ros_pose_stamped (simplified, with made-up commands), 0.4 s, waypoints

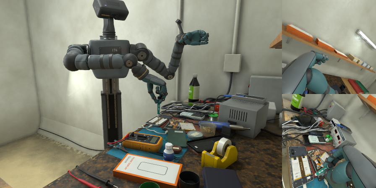R 395 195 131, -1 12 -99, 0 99 12, 1, tips 15 39 124, 25 56 126, 6 53 125, -10 43 56, -22 42 51. L 322 387 412, 79 -56 -24, -61 -76 -23, 96, tips 15 12 123, 21 -106 124, 4 -106 125, -13 -107 122, -28 -104 102. Camera 1174 -46 342, -96 20 -22, 20 98 -1
right_pose: {position: {x: 0.3947, y: 0.1950, z: 0.1308}, orientation: {x: 0.002, y: -0.998, z: -0.062, w: 0.006}}
right_gripper: {position: 0.0007}
right_thumb: {thumb_x: 0.0146, thumb_y: 0.0386, thumb_z: 0.1237}
right_index: {index_x: 0.0247, index_y: 0.0555, index_z: 0.1259}
right_middle: {middle_x: 0.0055, middle_y: 0.0530, middle_z: 0.1248}
right_ring: {ring_x: -0.0097, ring_y: 0.0429, ring_z: 0.0562}
right_little: {little_x: -0.0222, little_y: 0.0420, little_z: 0.0507}
left_pose: {position: {x: 0.3219, y: 0.3872, z: 0.4116}, orientation: {x: 0.717, y: -0.328, z: 0.604, w: 0.117}}
left_gripper: {position: 0.0960}
left_thumb: {thumb_x: 0.0150, thumb_y: 0.0120, thumb_z: 0.1231}
left_index: {index_x: 0.0211, index_y: -0.1056, index_z: 0.1242}
left_middle: {middle_x: 0.0040, middle_y: -0.1062, middle_z: 0.1253}
left_ring: {ring_x: -0.0126, ring_y: -0.1069, ring_z: 0.1215}
left_little: {little_x: -0.0281, little_y: -0.1044, little_z: 0.1022}

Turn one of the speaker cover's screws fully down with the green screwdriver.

right_pose: {position: {x: 0.3940, y: 0.1957, z: 0.1296}, orientation: {x: 0.171, y: -0.983, z: -0.062, w: 0.016}}
right_gripper: {position: 0.0000}
right_thumb: {thumb_x: 0.0157, thumb_y: 0.0469, thumb_z: 0.1208}
right_index: {index_x: 0.0227, index_y: 0.0490, index_z: 0.1237}
right_middle: {middle_x: 0.0056, middle_y: 0.0499, middle_z: 0.1237}
right_ring: {ring_x: -0.0098, ring_y: 0.0430, ring_z: 0.0561}
right_little: {little_x: -0.0220, little_y: 0.0420, little_z: 0.0506}
left_pose: {position: {x: 0.3217, y: 0.3880, z: 0.4113}, orientation: {x: 0.717, y: -0.328, z: 0.604, w: 0.117}}
